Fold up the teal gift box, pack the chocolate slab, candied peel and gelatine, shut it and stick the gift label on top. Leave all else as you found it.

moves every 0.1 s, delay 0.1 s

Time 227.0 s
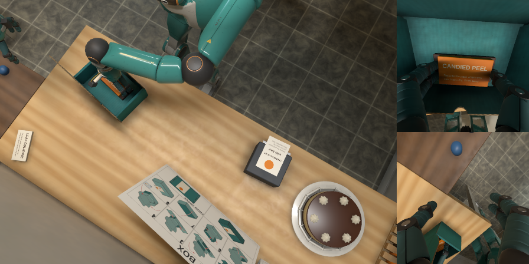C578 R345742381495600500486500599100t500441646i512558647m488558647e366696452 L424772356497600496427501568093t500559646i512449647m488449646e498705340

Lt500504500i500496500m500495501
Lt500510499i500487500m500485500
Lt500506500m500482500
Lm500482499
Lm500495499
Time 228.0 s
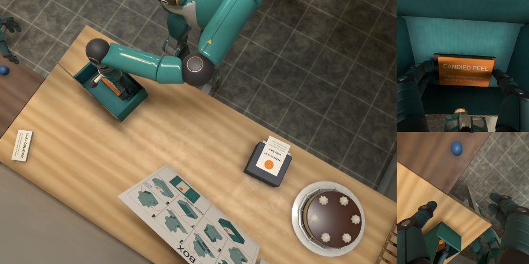C578 R344742380495600500486500599100t500441646i512558647m488558647e366696452 L425771356497600496427500568114t500566645i512435647m488435646e499704339

L506451496
L515457492
L528471484499500501500
L540485477498500502500
L546492473498500502500
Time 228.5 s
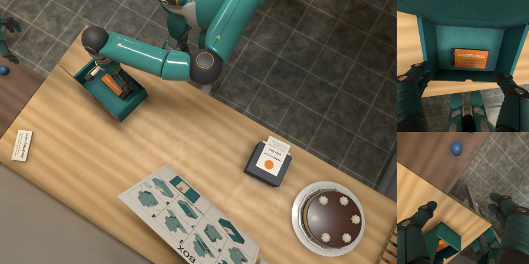C578 R344742381495600500486500599100t500441646i512558647m488558647e366696452 L433750350495600495427500568114t500566645i512435647m488435646e511693333

L547493473498500502500
L546492474498500501500
L545492474498500501500
L545493474498500502500
L546493474498500502500
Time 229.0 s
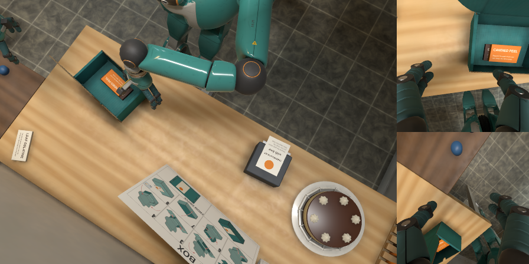C578 R344742380495600499486500599100t500441646i512558647m488558647e366696452 L461745334490599490427499568114t500566645i512435647m488435646e540690328

L546492474498500501500e551489506
L542493476498500501500
L526496485
L509499495
hold
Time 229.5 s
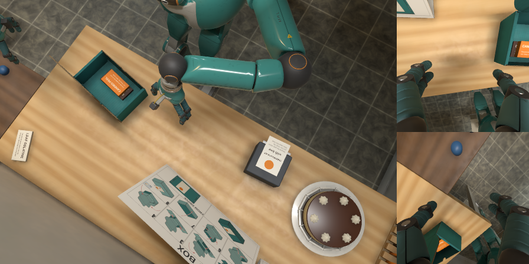C578 R345742381495600499486500599100t500441646i512558647m488558647e366696452 L478742324488599488427499568114t500566645i512435647m488435646e559687330

L499500500500500500500
hold
R501500497500501500500
R508504483500505500500
R515509466500509500500
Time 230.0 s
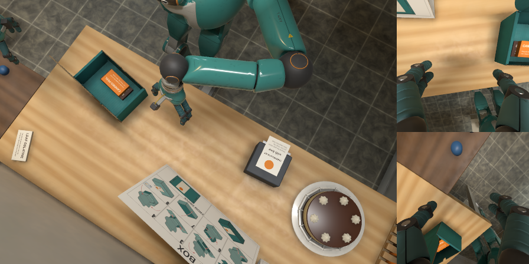C578 R345742379495600500488500599100t500441646i512558647m488558647e367696449 L477742324488599488427499569114t500566645i512435647m488435646e559687330

R519511458500512500500
R519510457500512501500
R519510458500512501500
R518510461500511501500
R512506476500507500500
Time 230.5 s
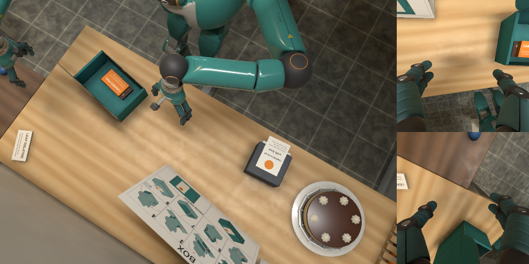C578 R355749355495600501511499599100t500441646i512558647m488558647e380697425 L477742324488599488427500569114t500566645i512435647m488435646e559687330

hold
R499500500
hold
hold
hold
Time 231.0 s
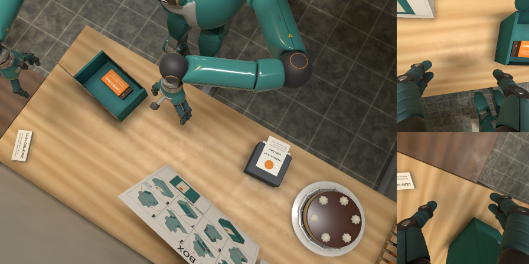C578 R356749353495600501513499599100t500441646i512558647m488558647e382697423 L477742324488599488427500569114t500566645i512435647m488435646e559687330

hold
R500500500
hold
R500500499
hold
hold
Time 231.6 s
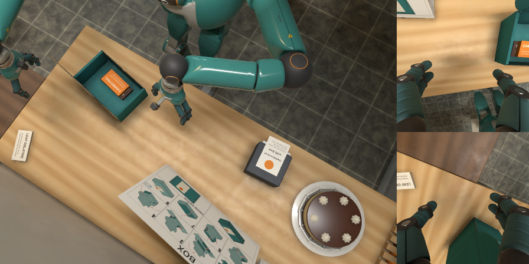C578 R356749353495600501513499599100t500441646i512558647m488558647e383697422 L477742324488599488427499569114t500566645i512435647m488435646e559687330

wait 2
R500500501
R499500502 B500500502
R498500503500501500500 B500499503
R498500503 B500499504
R497500503500501500500 B499499504
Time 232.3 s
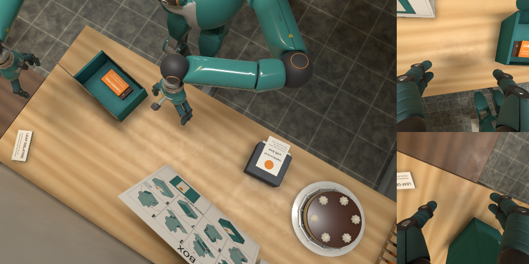C578 R356749353495600501513500599100t500441646i512558647m488558647e382697423 L478742324488599488427499568114t500566645i512435647m488435646e560687331

R497500504500501500500 B499499505
R497500505500501500500 B499499506
R496500506500501500500 B500499507
R495500507500502500500 B500499508
R494500507500502500500 B499498509
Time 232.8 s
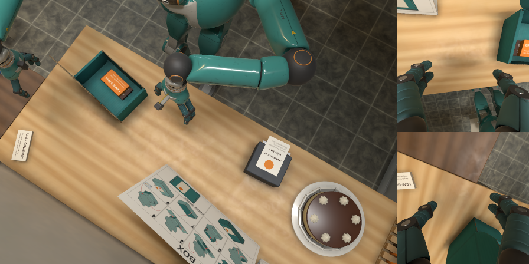C578 R356749353495600501513500599100t500441646i512558647m488558647e379698423 L480742325488599488425499566114t500566645i512435647m488435646e562687333

R494500507500502500500 B499498510
R494500509500502500500 B499498511
R494500509500502500500 B499498511
R493501509500502500500 B499498512
R492500510500503500500 B499498513
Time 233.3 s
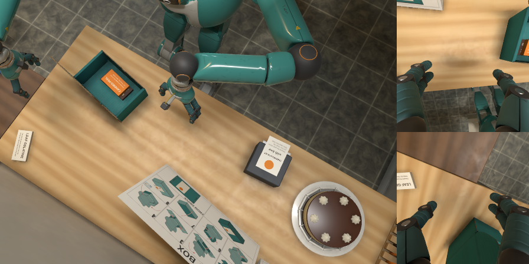C578 R356749353494600501513500599100t500441646i512558647m488558647e376698424 L485742325489599487423499563114t500566645i512435647m488435646e566687337

R492500511500503500500 B499498514
R492500512500503500500 B499497514
R491500512500503500500 B499497515
R491500512500503500500 B498497516
R491500513500503500500 B498497517
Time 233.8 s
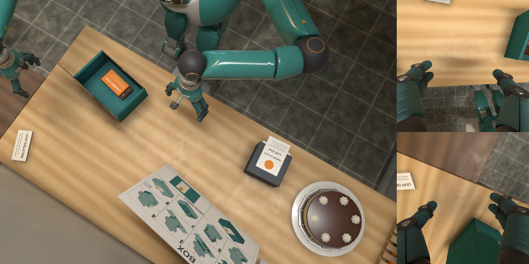C578 R356749353494600501513500599100t500441646i512558647m488558647e372698425 L491742326490599487419499559114t500566645i512435647m488435646e572687342

R491500514500503500500 B498497517
R489500514500504499500 B499497518
R489500514500504499500 B499497519
R489500515500504500500 B499496519
R488500516500504500500 B498496519
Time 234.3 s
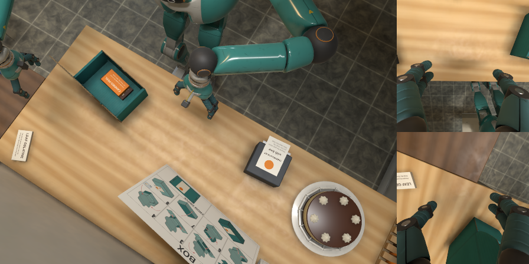C578 R356749352495600501513500599100t500441646i512558647m488558647e367699426 L498742327490599486415499553114t500566645i512435647m488435646e578687349

R488500516500504500500 B498496520
R489500517500504500500 B498496521
R488500516501504500500 B498496522
R487500517501504500500 B498496522
R487501518500505500500 B498496522
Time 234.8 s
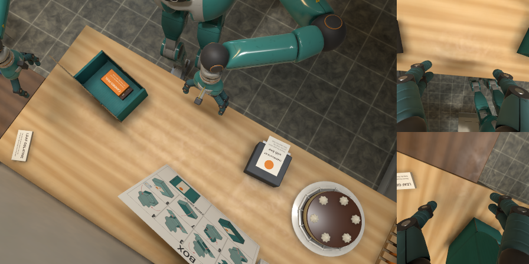C578 R356749352495600501513500599100t500441646i512558647m488558647e363699426 L506742330492599485412499547114t500566645i512435647m488435646e584687359

R487500518500505500500 B498496522
R487500518500504500500 B498496523
R487500518500505500500 B498496524
R486500519500505500500 B498496524
R486500519500505500500 B498496524
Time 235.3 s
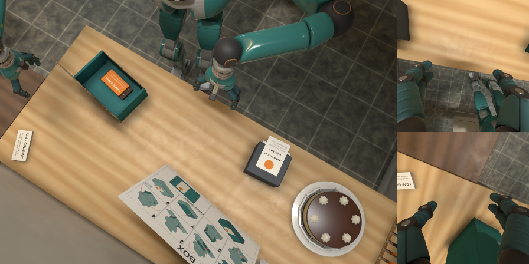C578 R356749352494600501513500599100t500441646i512558647m488558647e358698426 L516742334493599485408499539114t500566645i512435647m488435646e591687369

R486500519500505499500 B498496524
R486501519500505499500 B498495525
R486501520500505500500 B498495525
R486500520501505500500 B498495525
R486500520501505500500 B498496525
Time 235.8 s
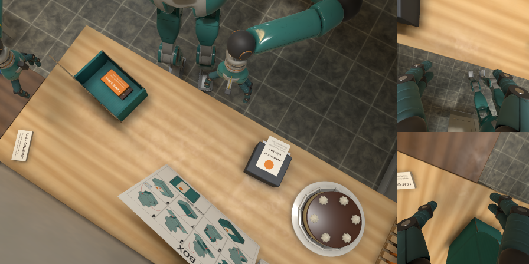C578 R356749352495600500513500599100t500441646i512558647m488558647e354696426 L525742338494599484405499530114t500566645i512435647m488435646e596687380

R486500519500505500500 B498496525
R486500520500505500500 B498495525
R485500520500505500500 B498495525
R485501520500505500500 B498495525
R486500520500505500500 B498496525
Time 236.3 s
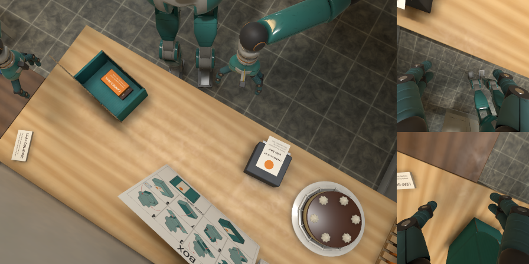C578 R356749352494600501513500599100t500441646i512558647m488558647e350693426 L534742344496599484402499521114t500566645i512435647m488435646e601687392

R486499519500505500500 B498496525
R486500520501505499500 B498496525
R486501520501505500500 B498495525
R485501520500505500500 B498495525
R485500519500505500500 B498495525
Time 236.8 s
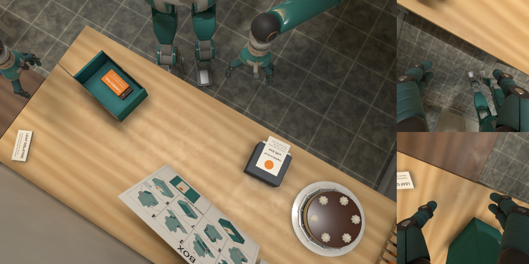C578 R357749352494600501513500599100t500441646i512558647m488558647e347687425 L542742350497599483401499511114t500566645i512435647m488435646e604687405

R486500519500505500500 B498496525
R487500519500504500500 B498496524
R487500519500504500500 B498496524
R487500519500505499500 B498495524
R486500518500505499500 B498495523
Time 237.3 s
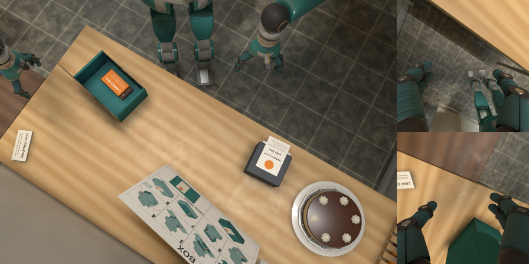C578 R357749352495600500512500599100t500441646i512558647m488558647e346679424 L550742358499599483400499501114t500566645i512435647m488435646e606687418

R486500518500505500500 B498496523
R488500517500505500500 B498496522
R489500517501504500500 B498496522
R487500517501504500500 B498496522
R487500516500504500500 B498497521
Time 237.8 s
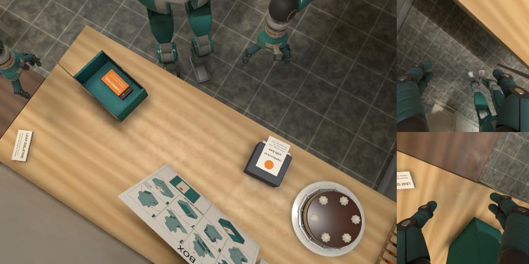C578 R357749352495600501512500599100t500441646i512558647m488558647e347671422 L556742364501599483400499493114t500566645i512435647m488435646e607687429

R488500516500504500500 B498497520
R489500516500504500500 B498496520
R489499515500504500500 B499496520
R489500515500504500500 B499496519
R490501514500504500500 B498497518
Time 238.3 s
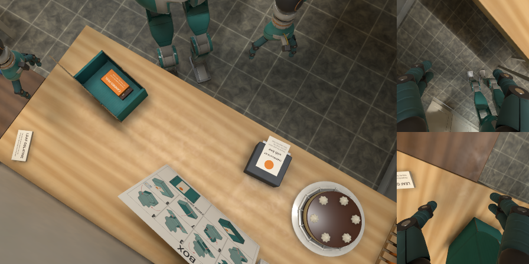C578 R357749352495600501512500599100t500441646i512558647m488558647e350663420 L561742371502599483401499486114t500566645i512435647m488435646e607687439

R490500513500503500500 B498497518
R490499514500503500500 B499497517
R490500513500503500500 B499497516
R491501511500503500500 B499497515
R492500511500503500500 B498497515
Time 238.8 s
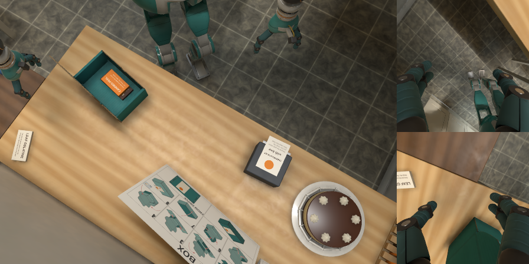C578 R357749352495600501512500599100t500441646i512558647m488558647e352658417 L565742377503599483402499479114t500566645i512435647m488435646e607687448

R492500511500503500500 B498498514
R492500511501503500500 B499498513
R493500510500503500500 B499498513
R494500508500502500500 B499498512
R493500508500502500500 B499498511
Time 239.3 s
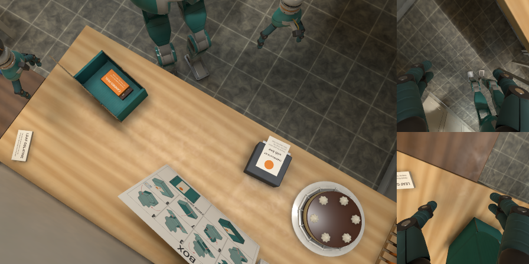C578 R357749352494600501512500599100t500441646i512558647m488558647e355654416 L568742382504599484403499474114t500566645i512435647m488435646e606687455

R494500508500502500500 B499498510
R495500507500502500500 B499498509
R495500506 B500498508
R496500506500501500500 B500499508
R497500505500502500500 B499499507
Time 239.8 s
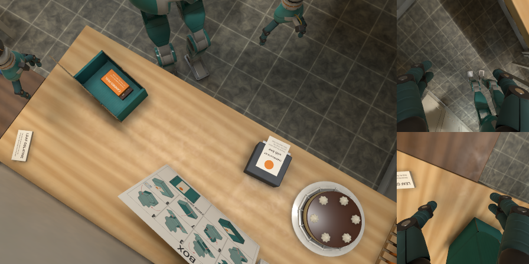C578 R357749351494600501512500599100t500441646i512558647m488558647e356652414 L570742385504599484404499471114t500566645i512435647m488435646e605687459

R497499505 B499499506
R496500504500501500500 B500499505
R497500503 B500499504
B500499503
R499500501
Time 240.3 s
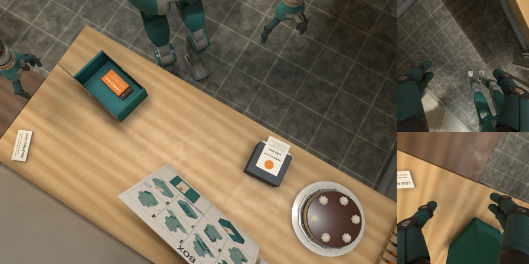C578 R357749351494600501512500599100t500441646i512558647m488558647e357651414 L571742387505599484405499469114t500566645i512435647m488435646e605687462

R499500502500501500500 B500500501
hold
hold
hold
R494502480t500495500i500505500m500505500
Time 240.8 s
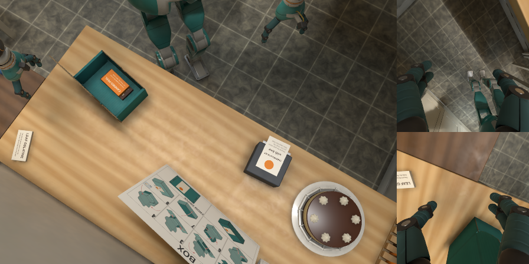C578 R357749351494600501513500599100t500441646i512558647m488558647e357651414 L571742388505599484405499469114t500566645i512435647m488435646e605687462

R489504460t500486500i500513500m500514500
R487505452t500488500i500513500
R486505453t500491500
R486504454500500500500
R487504453
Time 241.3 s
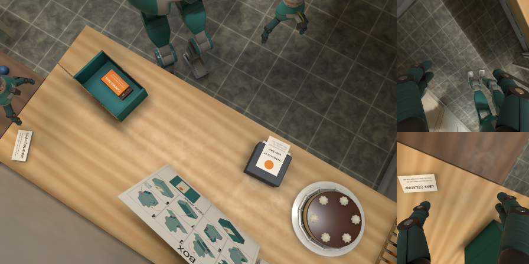C578 R350751328495600501513499599126t500427646i512572647m488572647e353667397 L571742387505599484405499469114t500566645i512435647m488435646e605687462

R487504452
R487504453
R488504458
R490503463
R492502470
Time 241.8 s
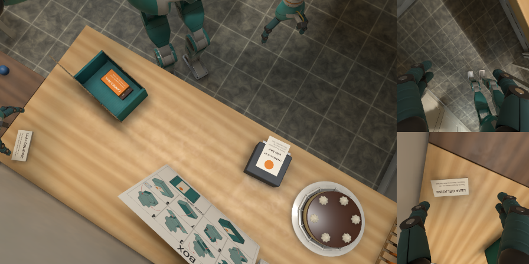C578 R343753305496600502513499599126t500427646i512572647m488572647e360690377 L571742387505599484405500469114t500566645i512435647m488435646e605687462

R496501483
hold
hold
hold
R496520497t500498500i500502500m500502500
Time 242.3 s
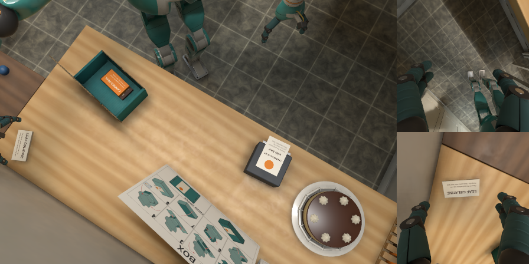C578 R342754301495600501513499599126t500427646i512572647m488572647e364693372 L571742388505599484405499469114t500566645i512435647m488435646e605687462

R494539494
R495543495
R497534497
R499529499
R500526500
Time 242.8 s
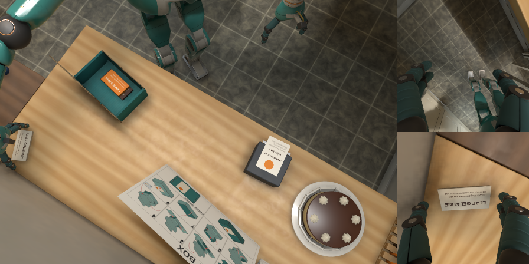C578 R339773299495600502513499599126t500425646i512574647m488574647e370704367 L571742388505599484405499469114t500566645i512435647m488435646e605687462

R500516500
R500506500
Rt500501500
hold
R500505500t500506500i500496500m500495500
R500502502t500513500i500488500m500487500
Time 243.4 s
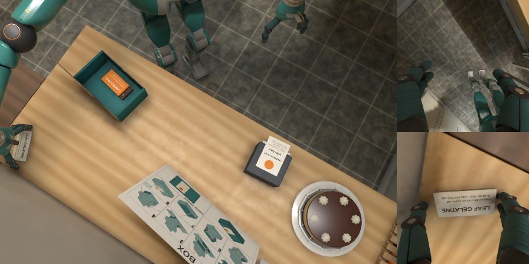C578 R339776299495600501513500599126t500424645i512574647m488575646e371706367 L571743388505599484405499469114t500566645i512435647m488435646e605687462

R500499504t500514501m500489500
R500499503t500514501i500488500m500486501
R500500502t500511501i500489500m500487501
Rt500509501i500490500m500488501
Rt500496501i500501500m500494500
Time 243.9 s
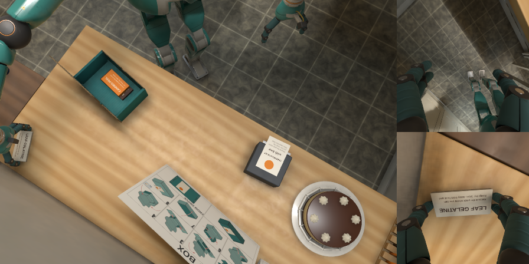C578 R339775301495600501513500599107t500437645i512560647m488561646e367704369 L571742388505599484405499469114t500566645i512435647m488435646e605687462

Rt500501502i500497501m500497501
Rt500508503i500493502m500494502
Rt500516503i500489502m500491502
R501499500i500490501
R502489505t500515501i500488500m500489501
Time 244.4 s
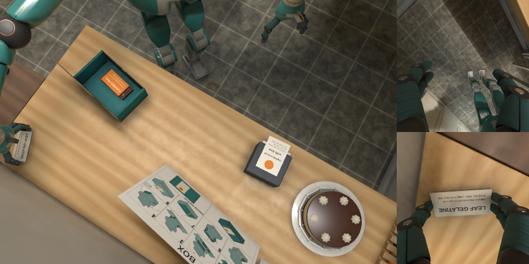C578 R340775301495600501513499599105t500436647i512558647m488559647e367704369 L571742388505599484405499469114t500566645i512435647m488435646e605687462

R502477511
R503466521m500489501
R507465531i500488501
R511472540
R514482546
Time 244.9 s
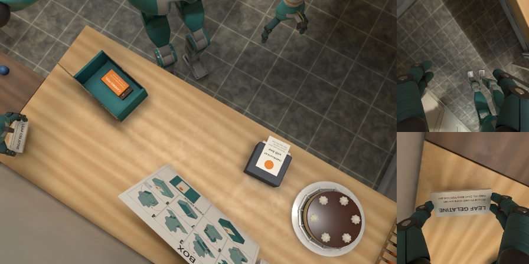C578 R342761311494600500513500599104t500437646i512558647m488558647e354684385 L571742388505599484405499469114t500566645i512435647m488435646e605687462

R515489550
R515492551e502449533
R515492550e505456531
R515492550
R514492550501501499500
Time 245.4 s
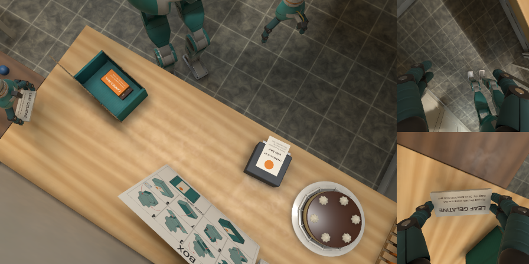C578 R352755340494600500512500599104t500437646i512558647m488558647e356657403 L571742388505599484405499469114t500566645i512435647m488435646e605686462

R514493546
R509495528
R503499509
hold
hold
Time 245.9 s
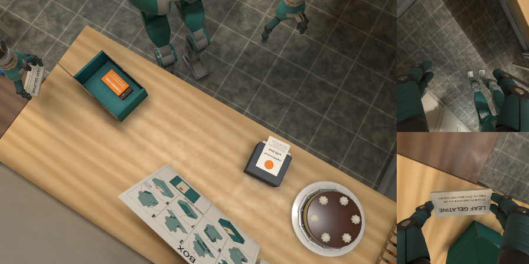C578 R357753353495600501513500599104t500437646i512558647m488558647e359648411 L571742388505599484405499469114t500566645i512435647m488435646e605687462

hold
R501499499 B500500499
R502499497500499500500 B500501497
R502500495 B500502495
R503500494500499500500 B500502494
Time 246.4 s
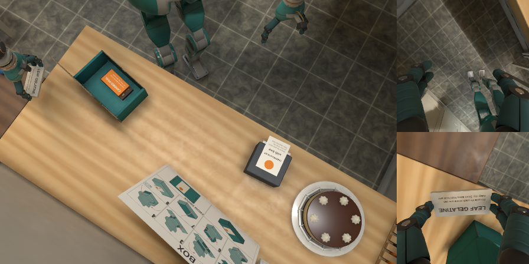C578 R356753353495600501513499599104t500437646i512558647m488558647e359649411 L570742387505599484405500469114t500566645i512435647m488435646e605687461

R504500492500498500500 B500502492
R505500490500497500500 B500503490
R506500489500497500500 B500504488
R507500488500498500500 B500505486
R508500487500497500500 B500505485
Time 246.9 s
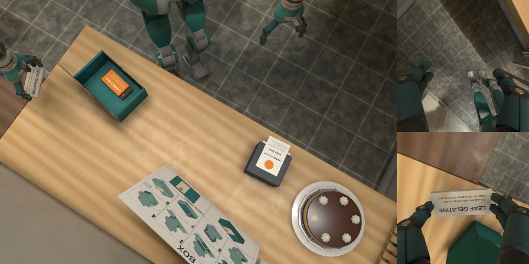C578 R356753352495600501513499599104t500437646i512558647m488558647e357652413 L569742384504599484404500473114t500566645i512435647m488435646e606687457

R509500485500496500500 B501505484
R509500483500496500500 B501506482
R510500482500496500500 B500506480
R511500482500496501500 B500506480
R511500481499496500500 B500507479
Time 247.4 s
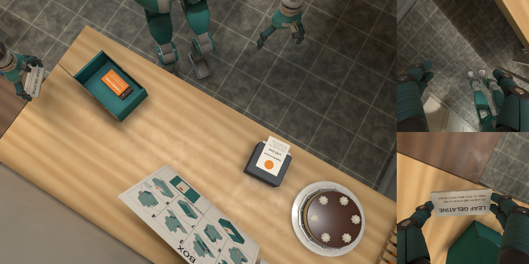C578 R356753352495600502512499599104t500437646i512558647m488558647e355659416 L567742379503599483402499479114t500566645i512435647m488435646e608687448

R511500480499496500500 B500507478
R512500479500496500500 B500507477
R513500478500495500500 B501507477
R512500478500495500500 B501508476
R512500478500495500500 B500508476
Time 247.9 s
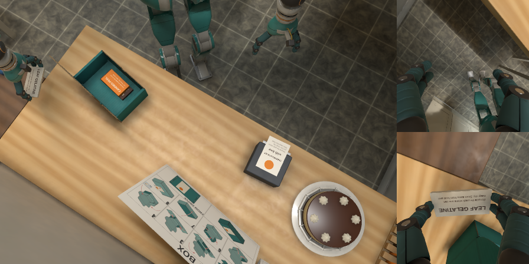C578 R356753352495600501512500599104t500437646i512558647m488558647e351670421 L562742372502599483401500488114t500566645i512435647m488435646e610687438

R513500478500495500500 B500508476
R513499479500495500500 B500508476
R513500478500495500500 B501507476
R512500478499495501500 B501507476
R512500478499495501500 B500507477
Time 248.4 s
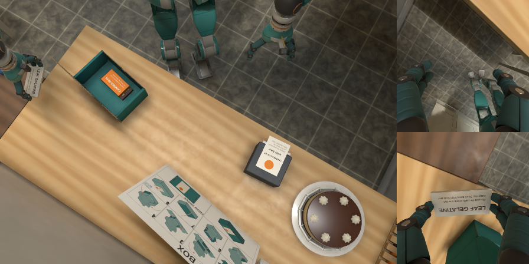C578 R357753352495600501512499599104t500437646i512558647m488558647e350684425 L558742366500599483400500497114t500566645i512435647m488435646e611687427

R512500480500496500500t500513502i500487502 B500507478
R512500481500496500500 B500507479
R511500481500496500500 B501507479
R510500482500496500500 B501506480
R509500483500496500500 B500506482
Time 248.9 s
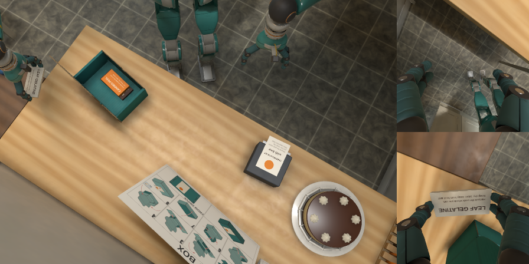C578 R356753352495600501513499599104t500436646i512557647m488558647e353693426 L553742361499599483400500505114t500566645i512435647m488435646e611687417

R508500485500496500500 B500506483
R508500487499497500500 B500505484
R508500487499497501500 B500504486
R507501488500497500500 B500504488
R505500490500498500500 B500503489
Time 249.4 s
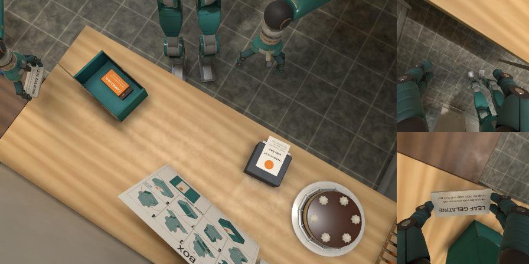C578 R356753352495600501512500599104t500436646i512557647m488558647e356697426 L549742357498599483401500511114t500566645i512435647m488435646e611687410

R504499493500499500500 B500503491
R503500494500499500500 B500502493
R503500495500499500500 B500502495
R502500497500499500500 B500501497
hold
